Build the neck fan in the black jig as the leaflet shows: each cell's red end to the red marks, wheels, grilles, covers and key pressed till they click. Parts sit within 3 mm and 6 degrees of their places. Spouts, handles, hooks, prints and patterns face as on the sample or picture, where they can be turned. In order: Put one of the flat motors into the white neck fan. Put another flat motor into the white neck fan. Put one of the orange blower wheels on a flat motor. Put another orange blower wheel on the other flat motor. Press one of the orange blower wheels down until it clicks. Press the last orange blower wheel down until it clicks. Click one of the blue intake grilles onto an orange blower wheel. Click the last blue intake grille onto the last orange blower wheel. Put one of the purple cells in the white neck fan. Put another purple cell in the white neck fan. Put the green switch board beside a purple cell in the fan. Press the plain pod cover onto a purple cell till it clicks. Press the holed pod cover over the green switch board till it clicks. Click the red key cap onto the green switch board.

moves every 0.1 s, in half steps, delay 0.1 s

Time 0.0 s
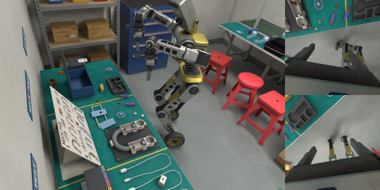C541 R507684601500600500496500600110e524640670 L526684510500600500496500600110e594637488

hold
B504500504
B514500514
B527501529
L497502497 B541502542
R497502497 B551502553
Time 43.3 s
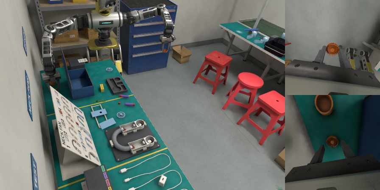C541 R365740526500600500586500551054e349666594 L567711645500600500406500465041e556649716

R500514500
R500510500
hold
R500502500
R501500498500500500485
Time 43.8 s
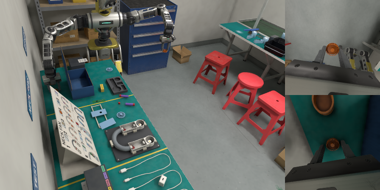C541 R364744526500600500586500551054e349668594 L567711645500600500406500465041e556649716

hold
R500500500
hold
hold
hold
R499476502
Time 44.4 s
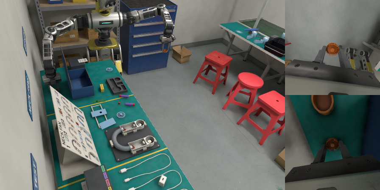C541 R365744526500600500586500551041e349668594 L567711645500600500406500465041e556649716

R496450505
R490432523
R479428545
R470430561
R466436569
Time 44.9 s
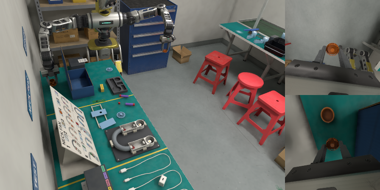C541 R361730533500600499586500551041e341662599 L567711645500600500406499465041e556649716

R466438569
R467436567
R474426554
R481414539
R491406522e494478513
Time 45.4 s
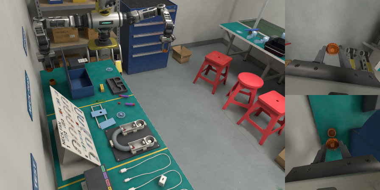C541 R353711549500600499586500551041e324659614 L567711645500600500406500465041e556649716

R498402509
R504400501
R510406506
R531426525
R553448546
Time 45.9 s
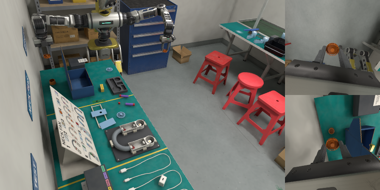C541 R354686552500600500586500551041e325652615 L567711645500600500406500465041e556649716

R566470561
R571486568500498500500
R572496569501488498500e496492507
R574500568501472498500
R576502565503452500500
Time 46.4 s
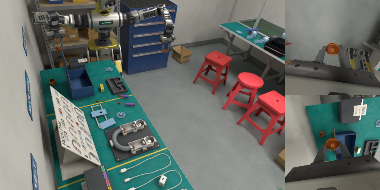C541 R372680569500600500583500556041e324650617 L567711645500600500406500465041e556649716

R579504562503436500500
R583508554501428498500
R584510547501422498500e528478477
R582514537501420498500e537472474
R580516530501420498500
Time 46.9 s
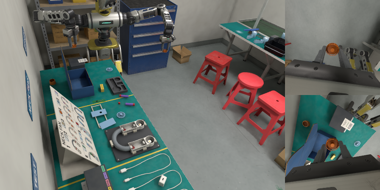C541 R393682583500600500535500594041e329646613 L567711645500600500406500465041e556649716

R580518525501420498500
R578520518500420500500 L497500500
R577520515500422500500 L479500497
R576520514501422498500e559488466 L457500491
R574522512501422498500e562490469 L441500488
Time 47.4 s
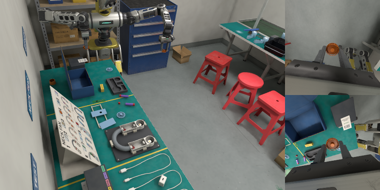C541 R414687589499600500463499593041e343641603 L564711645500600500406500465041e556649716

R576522514500420497500e565496469 L435500489
R579520513500420497500e567500469 L435500489
R579520513500422500500e572504470 L435500489500500500500
R580522515500422500500e578508472 L435502489
R583524515500420500500e582510476 L438500488
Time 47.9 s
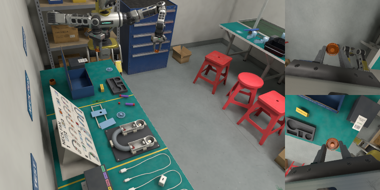C541 R435692593499600500410499544041e361640595 L548711642500600500406500465041e555643713

R587524516501422498500e587512480 L450500490
R590524515501426498500e590516486 L466500494
R587524516498434499500e585516492 L484500497
R576522514498446499500 L496500499
R555514511500464500500
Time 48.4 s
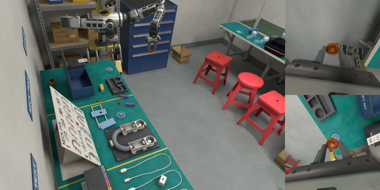C541 R458699597499600500402499479041e384643590 L538711640500600500406500465041e554638708

R534510506501478498500
R517504502500490497500 L500500500
hold
hold
R500500500500500500500
hold
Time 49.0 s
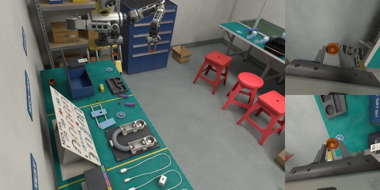C541 R465700598500600500406500465041e393645590 L538711640500600500406500465041e554638708

B500500497
B499500492
B498500486
B497500481
B496500476
L498500499 B496500470
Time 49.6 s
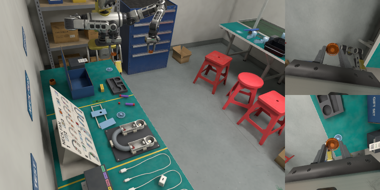C541 R461700597500600500405500469041e389645593 L536711637500600500405500469041e554638704

B495500464
R498500499 B494500459
B493500455
B493501450
B493501445
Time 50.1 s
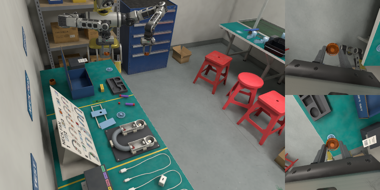C541 R447700597500600500402500482041e375645602 L526711625500600500402500482041e554638689

B492501441
R499500502 L498500499 B491500437
B490500433
B490500429
B490501426
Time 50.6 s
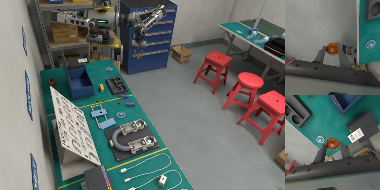C541 R424700600500600500400500504041e355645621 L508711610500600500400500504041e549638666

B490501423
B489501421
B488501418
B488501416
B488501415
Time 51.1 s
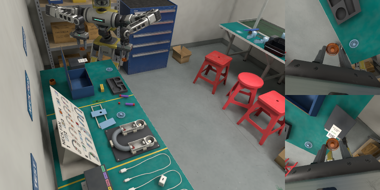C541 R397700611500600500406500533041e336645651 L480711596500600500405500532041e535638639

B488501414
B488501413
B488501412
B488501412
B488501412
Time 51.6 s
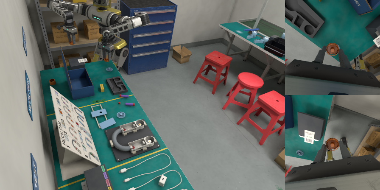C541 R371700632500600500421500561041e327645689 L446711592500600500421500561041e512638614

R499500502 B488501413
B488501414
R500500500 B488501416
B488501418
B489501419
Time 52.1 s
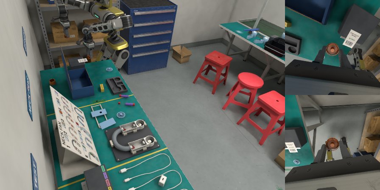C541 R354700660500600500444500583041e330645728 L412711598500600500444500583041e482638598

B489501421
B489500424
B490500428
B491501431
B491501435
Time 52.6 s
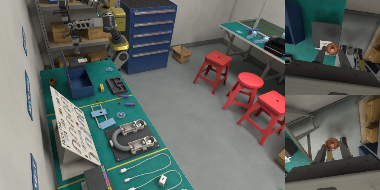C541 R347700689500600500470500595041e343646761 L385711613500600500470500595041e452638593

B491500439
B492500443
B493500447
R500500497 B493501452
B494501457
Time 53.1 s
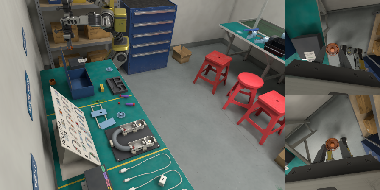C541 R347700711500600500492500600041e360645783 L367711629500600500492500600041e428638595

L501500498 B495500462
B495500467
B496500472
B497500478
B498500483
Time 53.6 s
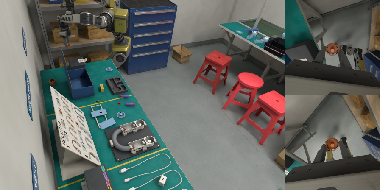C541 R350700725500600500506500600041e372645793 L359711641500600500506500600041e414638599

R498500499 L501500498 B498500489
B499500495
B498500497
B493500492
B486500484
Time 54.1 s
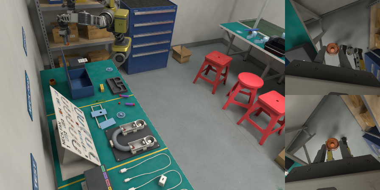C541 R351700728500600500510500600041e376645796 L357711644500600500509500600041e411638600

B478500476
L500498500 B471501469
R502500501 L499500502 B465501462
B460502456
B454502449
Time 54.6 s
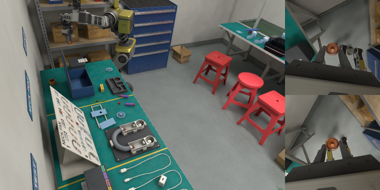C541 R365700736500600500519500598041e396645801 L362711651500600500519500598041e412638603

B448503443
B444503438
L502498501 B440504434
R500500500 B436504430
B432504426
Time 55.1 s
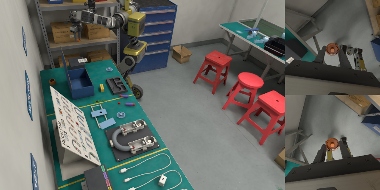C541 R398700749500600500540500592041e442646806 L377711667500600500539500592041e415638608

R503498500 B430505423
B428506420
B427506419
B426505418
R500500500 B426505419
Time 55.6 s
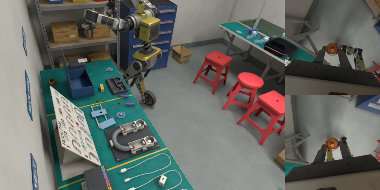C541 R445700753500600500564500577041e504645796 L402711681500600500564500577041e422638614

B427506419
B428506421
B430505423
B433504426
B436504429
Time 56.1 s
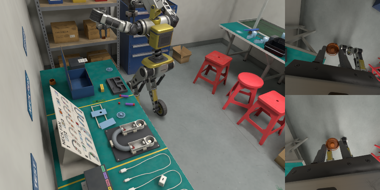C541 R493700744500600500584500555041e562645767 L431711687500600500584500555041e430638617

B440504433
B444504438
B448503443
B453502449
B460501455
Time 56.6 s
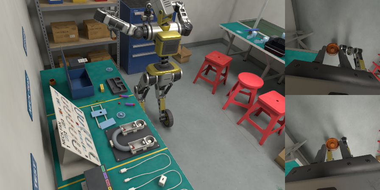C541 R529700726500600500595500533041e601646732 L454711686500600500594500533041e437638619

R497500500 B466501462
L497502500 B472501469
B478501476
B485500484
R499502502 L499500502 B493500492
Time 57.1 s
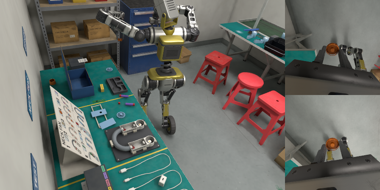C541 R546700713500600500598500520041e618645709 L467711683500600500598500520041e441638618

B497500499
B494500507
B486499515
R500498497 B477499523
L501500496 B469499530
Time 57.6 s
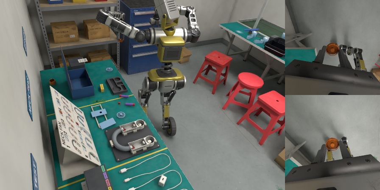C541 R546701709500600500598500520041e619646705 L467711678500600500598500521041e442638613

L498500496 B463499537
B457499544
R498498499 B451498551
B445497557
B440497561
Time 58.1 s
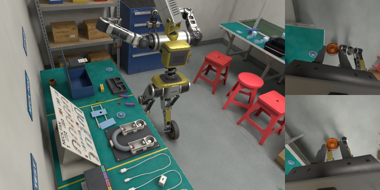C541 R538701685500600500594500534041e610646692 L464711643500600500594500535041e448638574

R501500498 B436496565
B433496569
B430495572
B428495574
L501500498 B427495575
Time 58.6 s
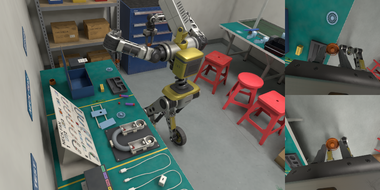C541 R531700642500600500583500556041e599646667 L470711584500600500583500556041e472638514

B427495576
R500500500 B428495575
B429495574
B431495571
B434495568
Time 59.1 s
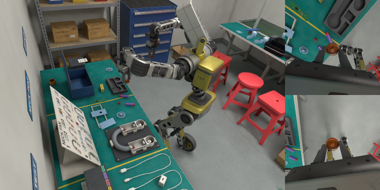C541 R537700595500600500564500577041e595645637 L495711521500600500564500577041e515639454

B438496565
B442497560
B447498555
B452498549
B459498543
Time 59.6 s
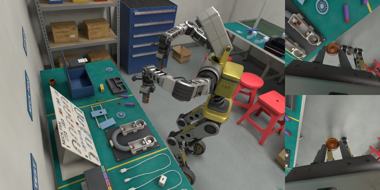C541 R552700557500600500544500590041e599645612 L528711476500600500544500590041e563639416

R500500503 L499500502 B466499535
L497500503 B473499528
B480500521
B487500513
L499500502
